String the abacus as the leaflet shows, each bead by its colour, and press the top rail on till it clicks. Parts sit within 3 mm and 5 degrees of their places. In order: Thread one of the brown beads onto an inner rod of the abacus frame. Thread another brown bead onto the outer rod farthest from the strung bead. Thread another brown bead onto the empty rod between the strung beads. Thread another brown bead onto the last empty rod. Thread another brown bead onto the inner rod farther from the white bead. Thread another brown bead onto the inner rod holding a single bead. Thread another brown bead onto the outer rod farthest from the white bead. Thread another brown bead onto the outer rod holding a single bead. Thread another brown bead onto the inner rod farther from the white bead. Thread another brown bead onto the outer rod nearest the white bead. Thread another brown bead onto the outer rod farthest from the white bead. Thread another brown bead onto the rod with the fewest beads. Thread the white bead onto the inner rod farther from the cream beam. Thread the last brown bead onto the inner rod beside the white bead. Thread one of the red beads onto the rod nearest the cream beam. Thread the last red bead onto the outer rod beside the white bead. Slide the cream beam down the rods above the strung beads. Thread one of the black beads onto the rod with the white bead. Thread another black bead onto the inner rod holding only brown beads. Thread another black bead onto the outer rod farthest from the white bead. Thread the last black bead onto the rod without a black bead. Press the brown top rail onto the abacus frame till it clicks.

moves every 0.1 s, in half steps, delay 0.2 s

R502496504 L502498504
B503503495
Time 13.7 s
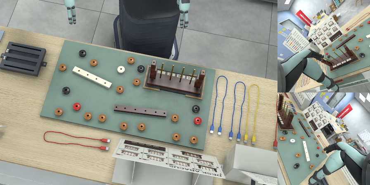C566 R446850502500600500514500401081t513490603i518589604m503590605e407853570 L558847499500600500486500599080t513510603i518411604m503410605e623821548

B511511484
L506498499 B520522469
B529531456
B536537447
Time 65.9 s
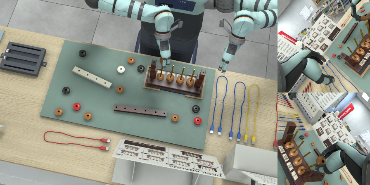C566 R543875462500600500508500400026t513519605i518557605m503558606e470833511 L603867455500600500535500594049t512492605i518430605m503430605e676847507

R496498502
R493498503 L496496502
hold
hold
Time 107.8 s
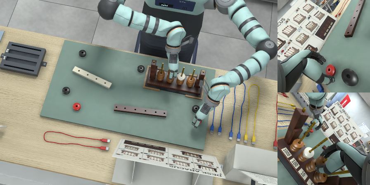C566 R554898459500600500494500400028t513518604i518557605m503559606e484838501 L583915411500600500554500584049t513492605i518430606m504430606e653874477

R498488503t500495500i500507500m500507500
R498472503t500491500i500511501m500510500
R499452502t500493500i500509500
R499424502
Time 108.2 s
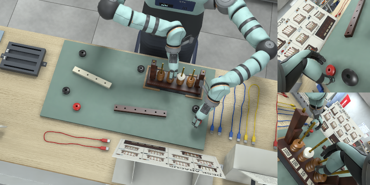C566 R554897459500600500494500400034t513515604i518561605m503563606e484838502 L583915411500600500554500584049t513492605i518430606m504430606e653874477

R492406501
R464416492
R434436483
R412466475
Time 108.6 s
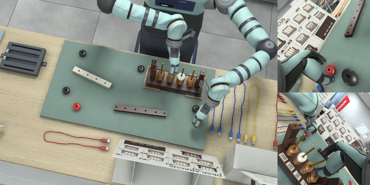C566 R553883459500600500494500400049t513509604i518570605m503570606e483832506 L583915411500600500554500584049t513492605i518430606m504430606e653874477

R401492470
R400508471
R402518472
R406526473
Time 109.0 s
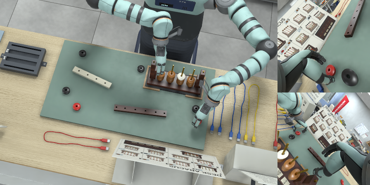C566 R536875453500600500494500400049t513508604i518570605m503571606e470833511 L583915411500600500554500584049t513492605i518430606m504430606e653874477

R408534474
R409540473500498500500
R409542473
R411542474
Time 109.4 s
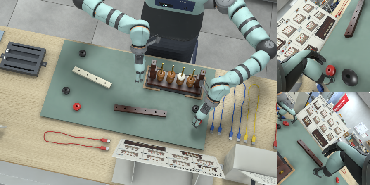C566 R515881447500600500494500400049t513508604i518570605m503571606e456842516 L583915411500600500554500584049t513492605i518430606m504430606e653874477

R411542474
R411542474
R411544474
R412544475499500502500
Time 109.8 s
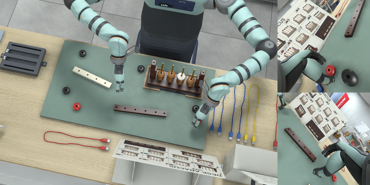C566 R494891440501600500495500400049t513508604i518570605m503571606e446851520 L582915411500600500554500584049t513492605i518430606m504430606e653874477

R412542475
R412542475
R411544474
R414542473
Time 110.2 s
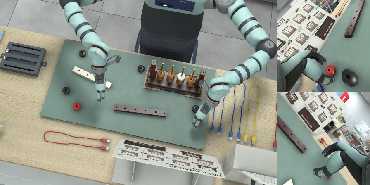C566 R475901434500600500495500400049t513508604i518570605m503571606e441859524 L582915411500600500554500584049t513492605i518430606m504430606e653874477

R417540476
R429534479
R449524486e507518483
R476510493499498502500
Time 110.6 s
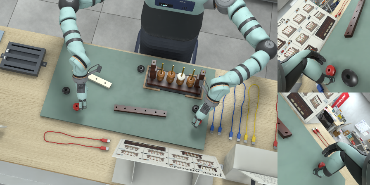C566 R455911428500600500495500400049t513508604i518570605m503571606e439866524 L582915411500600500554500584049t513492605i518430606m504430606e653874477

R494500498
hold
hold
hold
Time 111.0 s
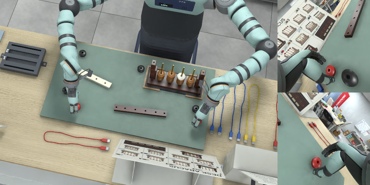C566 R448915426500600500496500400049t513508604i518570605m503571606e440868523 L582915411500600500554500584049t513492605i518430606m504430606e653874477

hold
R505494503
hold
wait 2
R503512502t500506500i500494500m500495499
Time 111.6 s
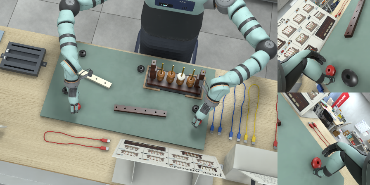C566 R448915426500600500496500400049t513508604i518570605m503571606e440868523 L582915411500600500554500584049t513492605i518430606m504430606e653874477

R503526502
R503522502t500506500m500495500
R502514504t500504500i500495500m500495500
R502506504t500504500i500496500m500495500
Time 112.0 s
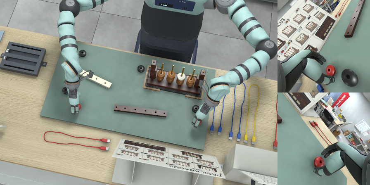C566 R448919426500600500496500400040t513513605i518565605m503566605e440869523 L582915411500600500554500584049t513492605i518430606m504430606e653874477

Rt500504500i500496500m500495500
Rt500504500i500496500m500495500
Rt500504500i500496500m500495500
R502494501t500499500i500498500m501500500
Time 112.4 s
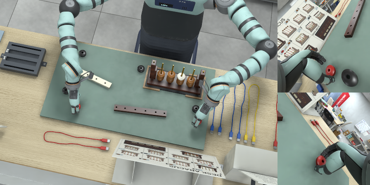C566 R448921426500600500496500400031t513517605i518561605m503561605e439870523 L582915411500600500554500584049t513492605i518430606m504430606e653874477

R502488501t500506499i500498500m500499500
R503472502t501513497i500494499m500497499
R510456507t501517496i499491498m500495498
R535442517m500494497
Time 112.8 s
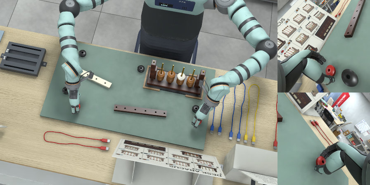C566 R448919426500600500496500400028t513518605i518558605m504560606e439870522 L582915411500600500554500584049t513492605i518430606m504430606e653874477

R562434527500502500500t500515496i499490497m500491497
R579438531
R586444534m501492498
R588448535e511466495
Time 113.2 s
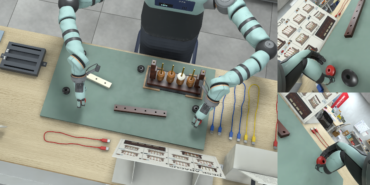C566 R458907429500600500495500400025t513520604i517557605m503559605e439864525 L582915411500600500554500584049t513492605i518430606m504430606e653874477

R588448535e515466493
R589448536e520466489
R589446536e522466486
R588450538
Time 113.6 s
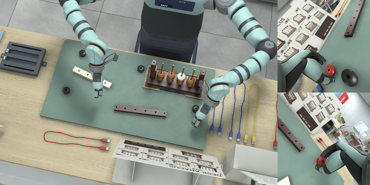C566 R477896436499600499495499400025t513520604i518556605m503559605e441857525 L582915411500600500554500584049t513492605i518430606m504430606e653874477

R588448535
R588448535501502498500
R588450535
R589456536
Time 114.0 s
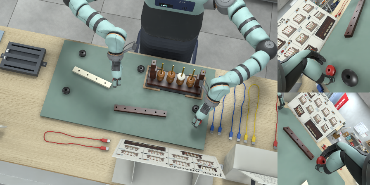C566 R496885444500600500495500400025t513520604i518556605m503559605e445849523 L582915411500600500554500584049t513492605i518430606m504430606e653874477

R591462537
R593470539
R596478538
R597488539
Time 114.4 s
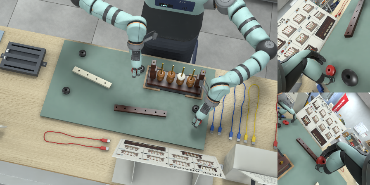C566 R516877451500600500494500400025t513520604i518556605m503559605e454841518 L582915411500600500554500584049t513492605i518430606m504430606e653874477

R594496540
R577498533
R556498525
R528498515
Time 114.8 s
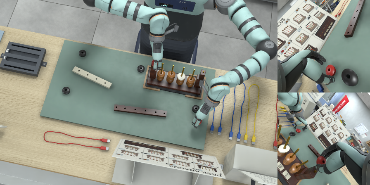C566 R537875459500600500494500400025t513520604i518556605m503559605e468833513 L583915411500600500554500584049t513492605i518430606m504430606e653874477

Rt499513497i500493499m500493499
R498498503t499511498i500494499m500494499
Rt499510498i500495499
R499498502500502500500m501494498
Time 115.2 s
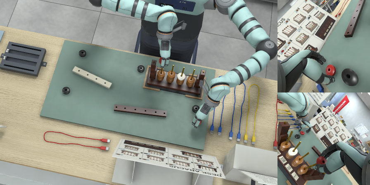C566 R543875461500600500494500400025t513520604i518556605m503559606e474830512 L583915411500600500554500584049t513492605i518430606m504430606e653874477

hold
R500500503 L500504503t500495500i500504500m500505500
R502506504 L499518502
R502514504 L499524502t500495500i500505500m500505500
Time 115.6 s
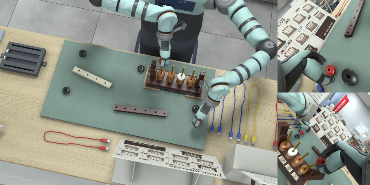C566 R543876461500600500493500400025t512520604i518556605m503559606e474830512 L583915411500600500554500584049t513492605i518430606m504430606e653874477

R500520503 L499518502t500496500i500505500m500506500
R499530502 L499510502t500496500i500506500m500506500
R499542502 Lt500496500i500506500m500506500
R500554503t501511498 Lt500495500i500506500m500506500
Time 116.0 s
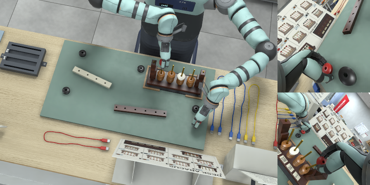C566 R543880461500600500493500400025t512520604i518556605m504559606e474831511 L583920411500600500554500584037t513486605i518437606m504437606e653877477

R498562503 Lt499495500i500506500m500506500
R498556503t501512497 Lt500499500i500502500m500501500
R499542502 Lt500493499i499505499m500502499
R499526502 Lt501486497i499508497m500503498
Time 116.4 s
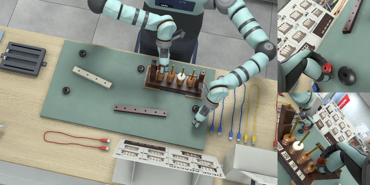C566 R543893461500600500493500400025t512520605i518555605m504559606e474836507 L583921411500600500554500584029t513484605i518442606m504443606e653877477

Lt501482495i499511496m500505497
R499498504 Lm500505498
Lt501482496i500513497m500507499
Lm500506499
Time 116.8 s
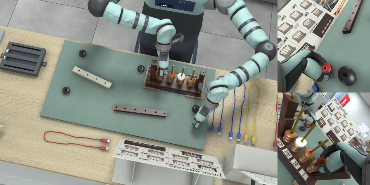C566 R543898461500600500493500400025t512520604i518556605m504560606e474839505 L583921411500600500554500584026t513482604i518443605m503443605e653877477

hold
hold
R496498502
hold
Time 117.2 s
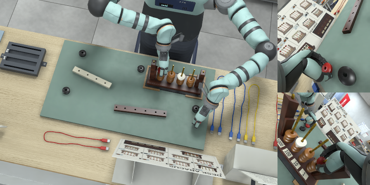C566 R543898462500600500493500400025t512520604i518556605m504560606e474839505 L583921411500600500554500584026t512482605i519443606m503444606e653877477

hold
Rt501509498i499497499m500494498 L498472506
R499500502t500503500i500499500m500498500 L498446510
Rt500499500i500501500m500501500 L493424527t503482495e503456507
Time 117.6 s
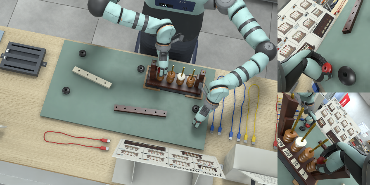C566 R543898461500600500493500400025t513520604i518556605m504560606e474839505 L583920411500600500554500584026t512482605i519443606m503444606e653877477

Ri500501500m500502500 L490412545500498500500e506448509
R498492503t500499500i500502500m500502500 L490406559500496500500
R498488503t500498500i500503500m500503500 L488412565501496498500
R499468502t500494500i500507500m500505500 L487410567501496498500
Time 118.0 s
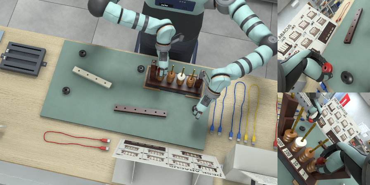C566 R543898462500600500493500400028t513518605i518557605m503561606e474839505 L581904418500600499553501585026t513482605i519443606m503444606e655868479

R499448502t500493499i500508500m500505499 L486412568503496500500
R498420503t500495500 L488412570502496501500
R490402503500502500500t500498500 L486416571500496500500
R463420503500506500500 L484434582501496498500
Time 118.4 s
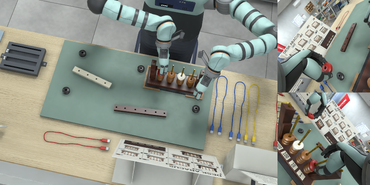C566 R543890461500600500493500400040t513513604i518565605m503566605e473836507 L579885432500600500550500587026t513482604i519443606m503444606e657858483

R429454504500512500500 L483458591
R408496501500514500500 L483488579503498500500
R401530501500514500500 L486510558503498500500
R401548501500512500500 L493512531
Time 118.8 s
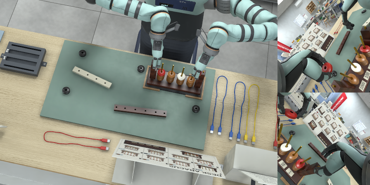C566 R532876462500600500487500401042t513512604i518566605m503567605e468831515 L576873449500600499548501588026t513482604i519443606m503444606e658848487

R404552501499512502500
R407554503500514503500
R407554503502514501500
R406552502500514500500
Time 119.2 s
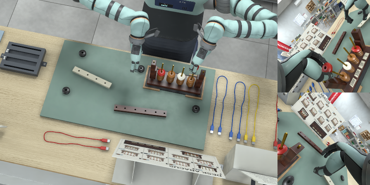C566 R511887461500600500477500403042t513512604i518566605m503567605e453838522 L575876455500600500547500588026t513482604i519443606m503444606e658847488

R404554504500514500500
R406554502500512503500
R406552502499512502500
R407552503500514500500
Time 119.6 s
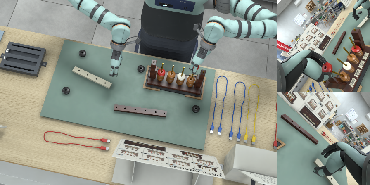C566 R490900462501600500467500405042t513512604i518566605m503567605e441847532 L575876455500600500547500588026t513482604i519443606m503444606e658847488

R410552503500514500500
R423544502499512502500
R443530501499508502500
R472514502
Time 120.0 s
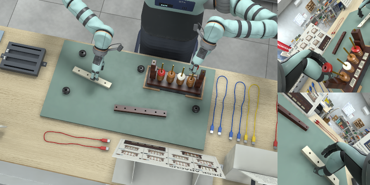C566 R469912462501600500458500409042t513512604i518566605m503567605e434854541 L575876455500600500547500588026t513482604i519443606m503444606e658847488

R493502503
Lt501483496i498514496m501506498
R502496501
hold
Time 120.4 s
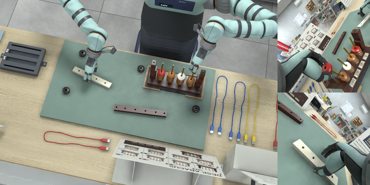C566 R464915462500600500456500410042t513512604i518566605m503567605e432856545 L575876455500600500547500588026t513482604i519443606m503444606e658847488

hold
R503496502
L503496502
hold
R502496501
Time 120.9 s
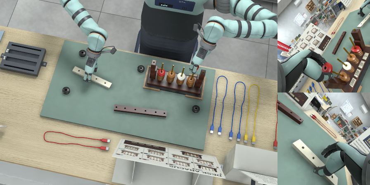C566 R464915462500600500456500410042t513512604i518566605m503567605e432856545 L575876455500600500547500588026t513482605i518443606m504444606e658847488

hold
R502496501 L500498503
L502500501
L504504498
L504506498
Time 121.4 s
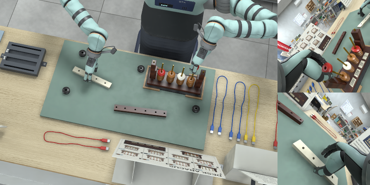C566 R464915462500600500456500410042t513512604i518566605m503567605e432856544 L575876455500600500547500588026t513482605i518443606m504444606e658847488

L503508500
L503512500
L502518501
L500528503
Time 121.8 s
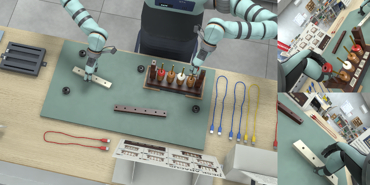C566 R464915462500600500456500410042t513512604i518566605m503567605e432856544 L575878454500600500547500588026t513482605i518443606m504444606e659848488

L500542503
L502552501
L502560501
L500556503
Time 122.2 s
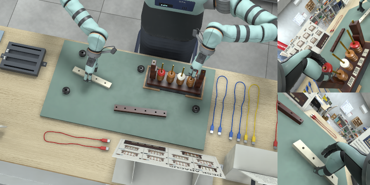C566 R464915462500600500456500410042t513512604i518566605m503567605e432856544 L575886454500600500547500588026t513482605i518443606m504444606e660851487

L500542503
L502522504
L503506502
hold
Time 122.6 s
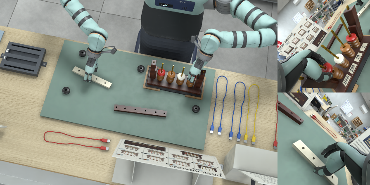C566 R464915462500600500456500410042t513512604i518566605m503567605e432856544 L575897454500600500547499588026t513482605i518443606m504444606e661856486

hold
hold
R500512503t500506500i500495500m500495500 L499498502t500491498i500507498m500503499
R500526503500502500500 Lt500499500i500501500m500501500
R502524501i500495500m500495500 L500500503t500501500i500499500m500499500
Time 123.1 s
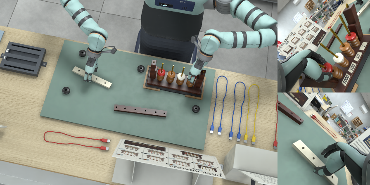C566 R464915462500600500456500410042t513512604i518566605m503567605e432856544 L576898454500600500547500588026t513482605i518443606m504444606e661857486

R502514501t500504500i500496500m500495500 L502498501t500501500i500498500m500498500
Rt500504500i500496500m500496500 L502494501t500501500i500498500m500497500
R500498503t500504500i500496500m500495500 L502486504t500502500i500497500m500497500
Rt500504500i500496500m500495500 L502472504t500507500i500491500m500490500
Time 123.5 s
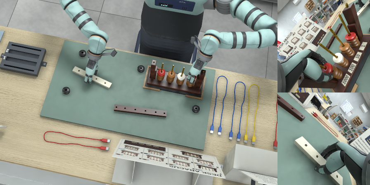C566 R464920462500600500455500410031t513517605i518561605m503561605e432858543 L575898454500600501547499588030t513484605i518441606m503443606e661857485

Rt500504500i500496500m500495500 L500452503t500509500i500489500m500488500
Rt500501500i499500500m501500500 L502426501t500505499i500492499
Rt500507498i499497499m500499499 L509408501500498500500m500496499
R502494501t501514496i499493498m500497498 L536416501500494500500
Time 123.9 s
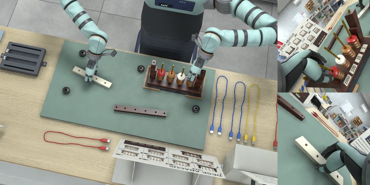C566 R464921462500600500455500410023t513520605i518557605m503556605e432858543 L575892454500600500547500588044t513490605i518433606m503434606e661854486

R502488501t501518495i500489497m500494498 L568436501500492500500
R503472502e504484501 L592462501500490500500
R508454503i500488497m500493498e504484501 L602480501498490499500
R526434501500496500500e507484493 L605480501498490499500
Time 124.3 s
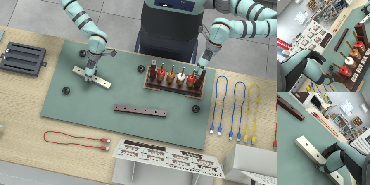C566 R464920462500600500456500410021t513523604i517556605m503557605e432858543 L583876454500600500544500590049t513492604i518430605m503430605e665848493

R549424500500494500500e515472482 L599474502500490500500
R569426500500494500500e521472466 L579470502501492498500
R582434499502494501500e527472455 L557472499501494498500
R587440495502492501500e533468450 L528482498
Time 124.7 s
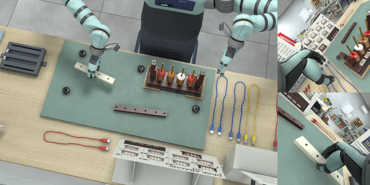C566 R469907462500600500458500409021t513522604i518556605m503556605e434853543 L605871454499600499537501593049t513492604i518430605m503430605e678850508

R587442498500492500500e540466450 L509494501
R587440498500494500500
R587438498500494500500
R588440501498492499500
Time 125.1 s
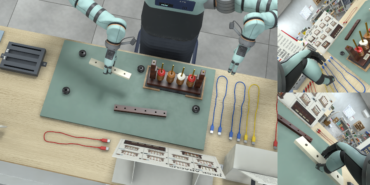C566 R488894461500600500463500407021t513522604i518556605m503556605e441846533 L613868453500600500534500594049t513492604i518430605m503430605e680850512

R588442501500492497500
R589446499501492498500
R592452499500492500500
R596462499498494499500
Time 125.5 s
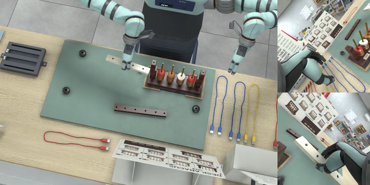C566 R508881460500600500467500405021t513522604i518556605m503556605e452837524 L613867453500600500534500594049t513492604i518430605m503430605e680850512

R599470499498494499500
R600480497500492500500 L498496503
R600490497498492499500
R602496498498492499500
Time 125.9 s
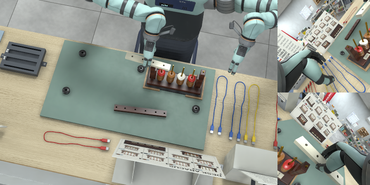C566 R529873459500600500472500404021t513522604i518556605m503556605e468829516 L613868453500600500534500594049t513492604i518430605m503430605e680850512

R599500499498494499500
R580500500498494499500
R558500502
R529502501
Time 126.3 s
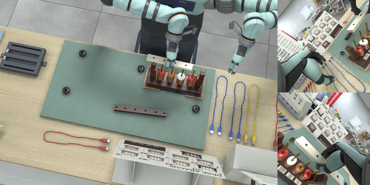C566 R552872458499600501477500403021t513522604i518556605m503556605e488826509 L613867453500600500534500594049t513492604i518430605m503430605e680850512

R506506502500498497500
hold
hold
hold
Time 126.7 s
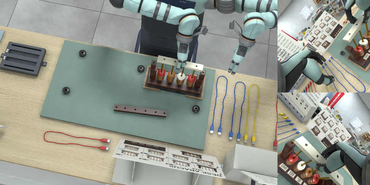C566 R560874458500600501479501402021t513522604i518556605m503556605e494827507 L613867453500600500534500594049t513492604i518430605m503430605e680850512

hold
hold
hold
R495498504 L496496502
